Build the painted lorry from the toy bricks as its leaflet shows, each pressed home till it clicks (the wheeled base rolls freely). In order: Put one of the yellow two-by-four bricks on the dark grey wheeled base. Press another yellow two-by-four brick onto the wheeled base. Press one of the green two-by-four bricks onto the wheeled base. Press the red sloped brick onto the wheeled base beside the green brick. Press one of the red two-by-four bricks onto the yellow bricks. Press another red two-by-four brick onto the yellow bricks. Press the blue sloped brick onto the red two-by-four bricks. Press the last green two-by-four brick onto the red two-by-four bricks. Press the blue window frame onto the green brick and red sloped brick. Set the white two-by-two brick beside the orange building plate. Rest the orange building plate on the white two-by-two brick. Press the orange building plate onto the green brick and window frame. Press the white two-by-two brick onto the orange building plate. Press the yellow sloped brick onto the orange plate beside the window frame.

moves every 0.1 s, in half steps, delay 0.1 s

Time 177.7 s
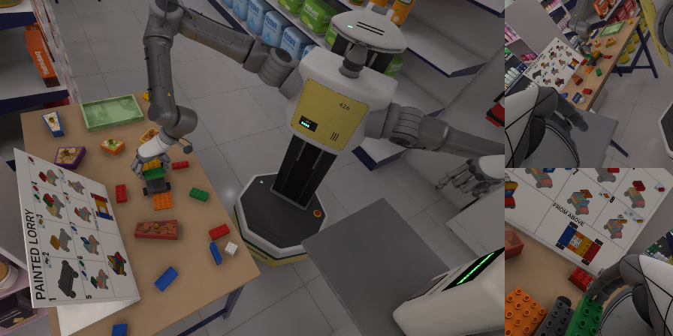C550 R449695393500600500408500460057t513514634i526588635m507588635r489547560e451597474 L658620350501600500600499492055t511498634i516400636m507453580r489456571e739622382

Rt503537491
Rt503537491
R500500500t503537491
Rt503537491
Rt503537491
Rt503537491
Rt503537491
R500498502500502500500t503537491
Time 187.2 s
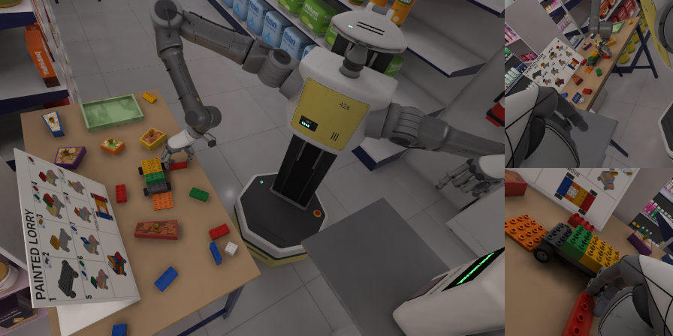C550 R465710419499600500406499466053t513516634i526596636m505574629r489544567e450604480 L658620350501600500600499492055t511498634i516400636m507453580r489456571e739622382

Ri499504499m501517504r500500503
Rm501507502r500500503
Ri500499500
Ri500497500
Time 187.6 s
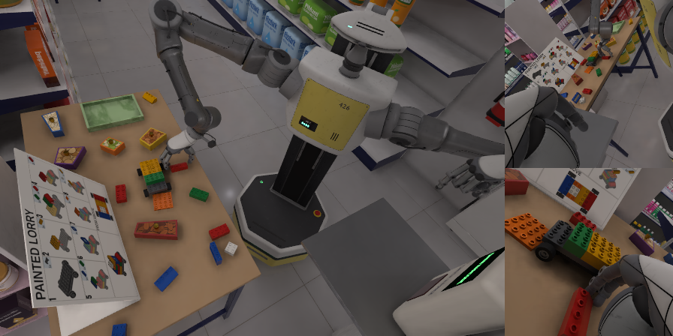C550 R465711419500600500406500466070t512510634i526601635m507593635r489544570e450604480 L658620350501600500600499492055t511498634i516400636m507453580r489456571e739622382

hold
Ri500497500
Ri500497500
R494500498500498500500i500497500
R488500494500496500500i500497500
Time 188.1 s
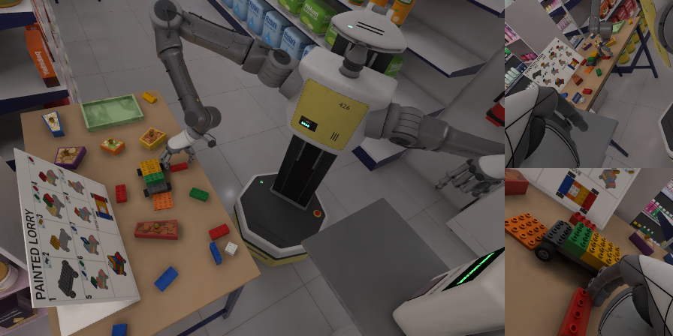C550 R465711418500600500406500465068t512510634i526596635m507592635r489544571e450604480 L658620350501600500600499492055t511498634i516400636m507453580r489456571e739622382

R490500496500496500500i500497500
hold
hold
Rt500501500i500499500m500499500
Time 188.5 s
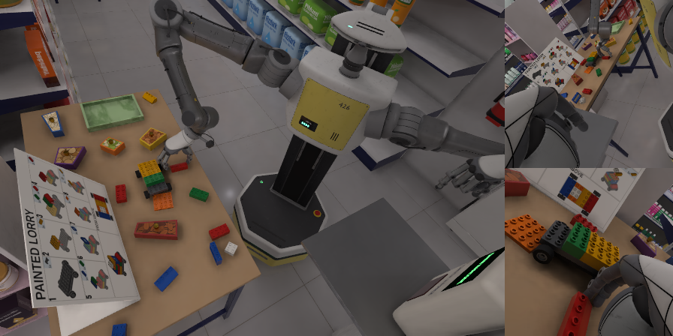C550 R463711418499600500407500464067t512510634i525593635m507592635r489544571e450604481 L658620350501600500600499492055t511498634i516400636m507453580r489456571e739622382

Rt501505500i500496500m500496500
Ri500495500m500495500
Rt501505500i500495500m500495500
Rt500499500i500500501m500495500
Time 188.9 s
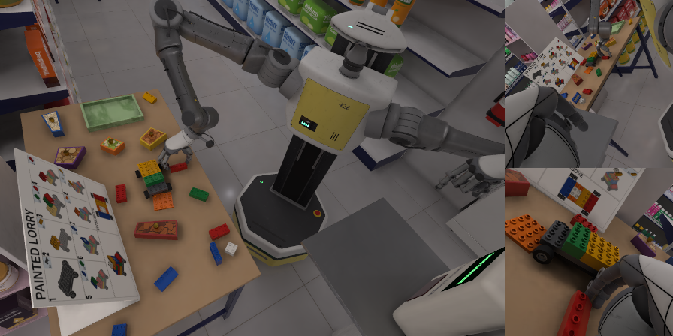C550 R463711418499600500407500464060t512513634i526589635m507589635r489544571e450604481 L658620350501600500600499492055t511498634i516400636m507453580r489456571e739622382

Rm500495500
Rm500495500
Ri500501499m500495500
Rt500501500i500502499m500495500
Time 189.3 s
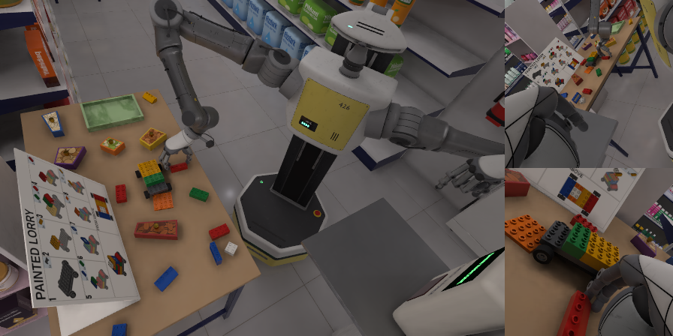C550 R463711418499600500407500463058t512512634i526590636m507583635r489544571e450604481 L658620350501600500600499492055t511498634i516400636m507453580r489456571e739622382

Rm500495500
Rm500495500
Rm500495500
Rm500495500
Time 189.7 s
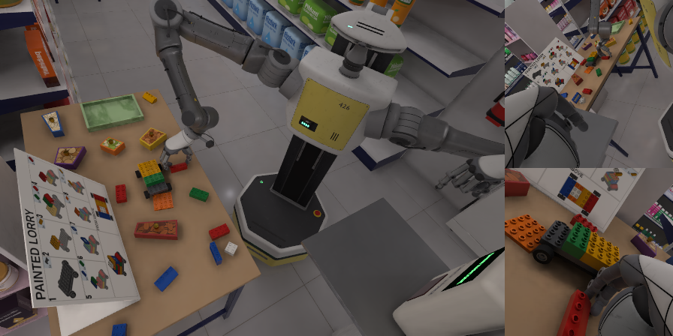C550 R463711418500600500407500463056t512512634i526592635m507576635r489544571e450604481 L658620350501600500600499492055t511498634i516400636m507453580r489456571e739622382

Rm500495500
Rm500495500
Rm500495500
Rm500495500
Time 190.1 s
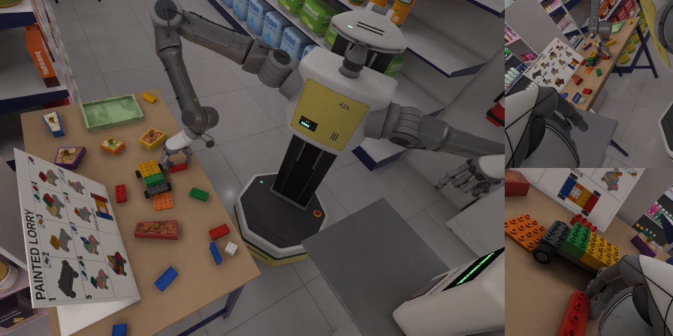C550 R463711418500600500407500463052t512512634i526592635m507570635r489544571e450604481 L658620350501600500600499492055t511498634i516400636m507453580r489456571e739622382

Rm500495500
Rm500495500
Rm500495500
Rm500495500
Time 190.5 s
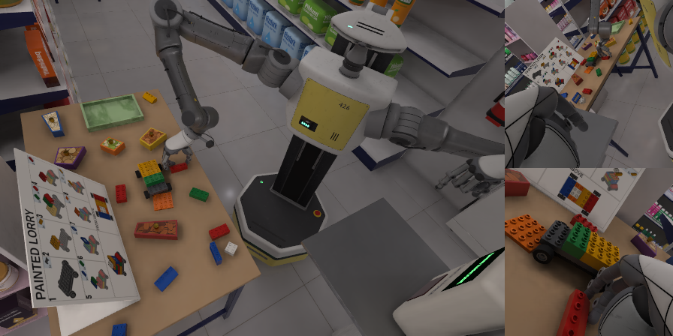C550 R463711418500600500407500463049t512513634i526592635m507564635r489544571e450604481 L658620350501600500600499492055t511498634i516400636m507453580r489456571e739622382

Rm500495500
Rm500495500
Rm500495500
Rt501512499i500494500m500496498
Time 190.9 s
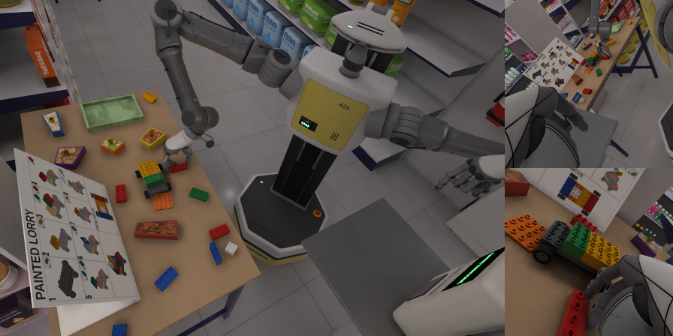C550 R463711418500600500407500463046t512513634i526592635m507558635r489544571e450604481 L658620350501600500600499492055t511498634i516400636m507453580r489456571e739622382

Rt502526496i499487499m499492495r500500497
Rt503538491i498480498m499487492
Rt503535491i498478497r500500497
Rt502532491i498473496m499492496r500500497
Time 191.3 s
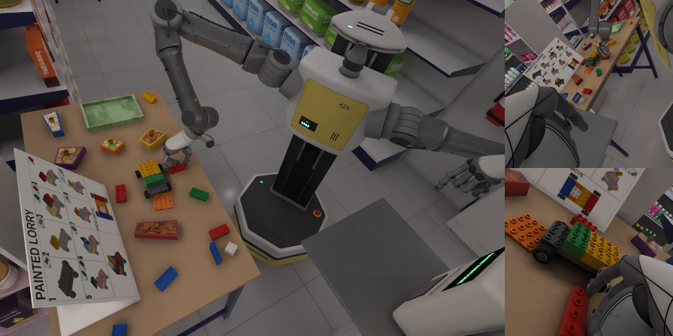C550 R463711418500600500407500463032t514522633i526594635m506546629r489544568e450604481 L658620350501600500600499492055t511498634i516400636m507453580r489456571e739622382

Rt502529492i497471496m500497499r500500497
Rt502529492r500500497
Rt502529492m500500501r500501497
R510500506t502529491r500501497
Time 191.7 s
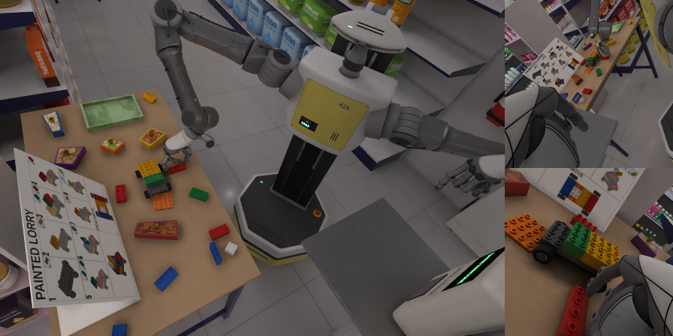C550 R463711418500600500407500463029t514522634i527595635m505541627r489544565e450604481 L658620350501600500600499492055t511498634i516400636m507453580r489456571e739622382

R522500510t502530491r500501497
R530500514t502529492
R532500514t502529492r500501498
R522500510t502529492
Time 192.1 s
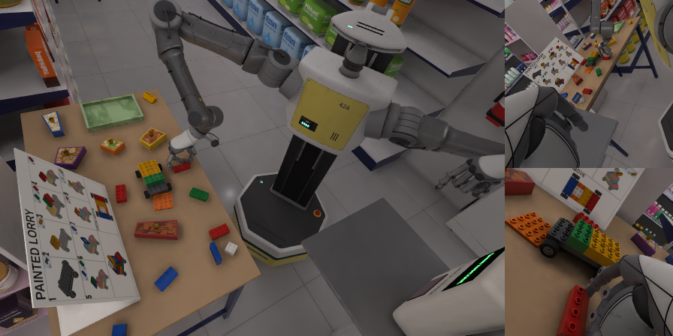C550 R468711420499600500407499464029t514523634i527595635m505542628r489545561e450604480 L658620350501600500600499492055t511498634i516400636m507453580r489456571e739622382

Rt502529492r499501499
R502500502t502529492
Rt502529492r500501500
Rt501525494i498477498
Rt500511498i499489500
Rt500499500i499500500r500499500
Ri500501500m500501500
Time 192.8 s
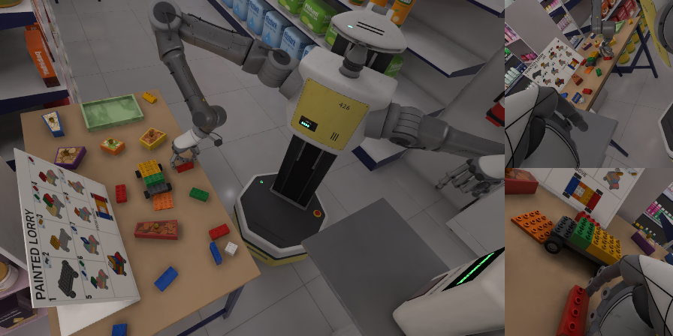C550 R470711420500600500407500464030t514522634i527595635m505542628r489547560e449605479 L658620350501600500600499492055t511498634i516400636m507453580r489456571e739622382

hold
Rt500499500i500501500m500502500
Rt500498500i500501500m500503500
Rt499495500i499505500m502509502r500499502
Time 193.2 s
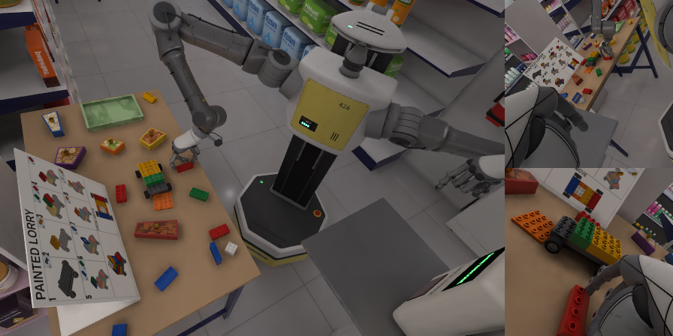C550 R470711420500600500407500464034t514521634i527598635m505543628r489546560e449605479 L658620350501600500600499492055t511498634i516400636m507453580r489456571e739622382

Rt499492500i499508500m501519505r500499506
Rt498488500i499509500m502526506r500498508
Rt498486500i499508501m501526505r500499506
Rt498484499i499503501m500525503r500499505
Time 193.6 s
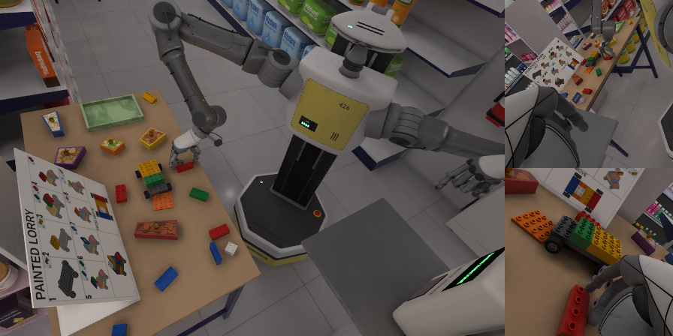C550 R470711420500600500407500464060t512511634i526607635m507566633r489544567e449605479 L658620350501600500600499492055t511498634i516400636m507453580r489456571e739622382

R500498502t498488499i500502500m500524501
Rt499495500i500502500m499522501r500500502
Rt500502501m499521500r500500501
Rm499512500
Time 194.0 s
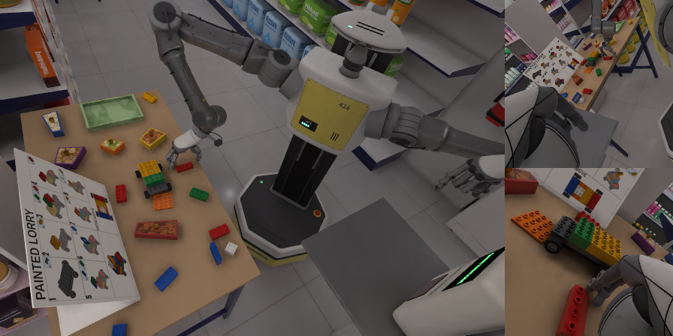C550 R470711420500600500407500464089t510498633i525610636m507596635r489543571e449605479 L658620350501600500600499492055t511498634i516400636m507453580r489456571e739622382

Rm500508499
Rm500499500
Rm500496500
hold
hold
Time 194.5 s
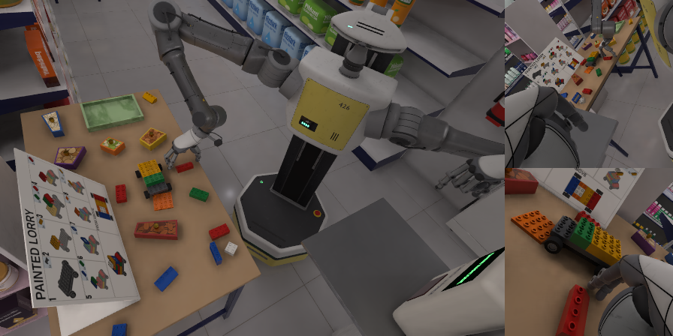C550 R470711420500600500407500464091t510501634i526612635m506604635r489543571e449605479 L658620350501600500600499492055t511498634i516400636m507453580r489456571e739622382

hold
R498500500
R496500500i500499500
R496500500i500498501
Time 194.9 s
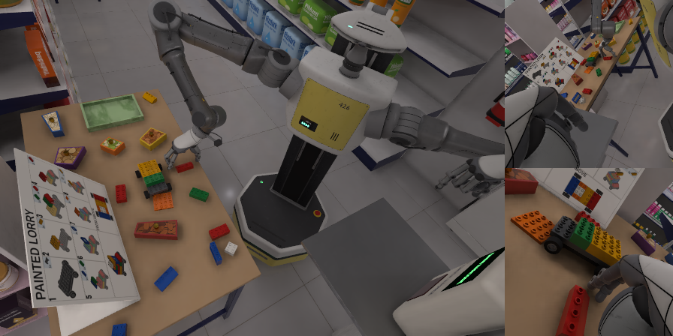C550 R470711420500600500407500463089t510501634i526612635m506600635r489543571e449605479 L658620350501600500600499492055t511498634i516400636m507453580r489456571e739622382

R496500500i500498501m501500501
R494498500i500497501e500492500
R494500500i500497500
R496500500m500501500
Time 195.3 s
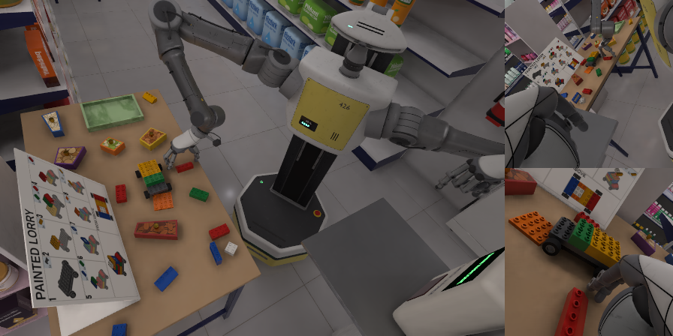C550 R469711420500600500407500463087t510501634i525608636m507600636r489543571e450604479 L658620350501600500600499492055t511498634i516400636m507453580r489456571e739622382

R498500500i501503499
Ri501505498
hold
Ri500504498
Ri500504498
R502500500500496498500i500504498m500502500
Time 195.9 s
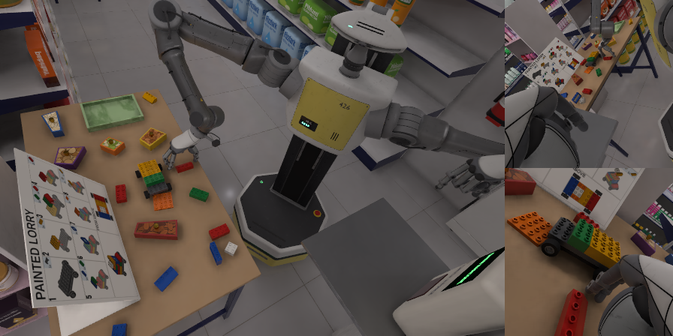C550 R468711419499600500407500464085t510501634i526605637m507600636r489543571e450604479 L658620350501600500600499492055t511498634i516400636m507453580r489456571e739622382

R504496494500488498500
R504494488500482500500i501505498
R504496486498480500500m500499500
R504500488498482500500i500501498
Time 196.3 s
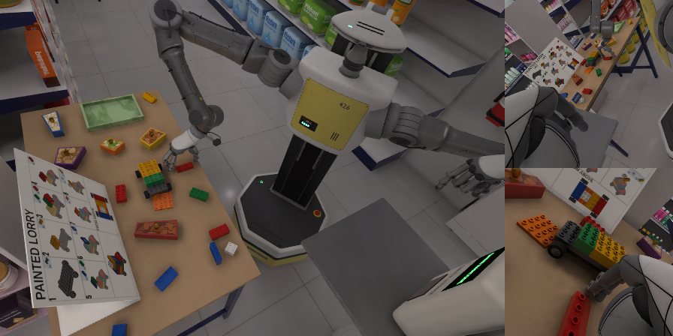C550 R469710418500600501410500456086t510501634i525604637m507602636r489543571e450603480 L658620350501600500600499492055t511498634i516400636m507453580r489456571e739622382

R502502496500490500500i500502498
R500502500
Ri500497500
Ri500495500
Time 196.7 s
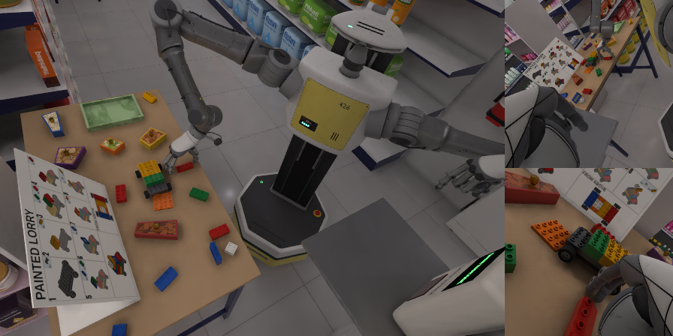C550 R469711416500600500414500449086t510501634i526606635m507601635r489543571e450603480 L658620350501600500600499492055t511498634i516400636m507453580r489456571e739622382

hold
hold
Rt500501500m500498500
Rt501504500i500496500m500495500
Ri500495500
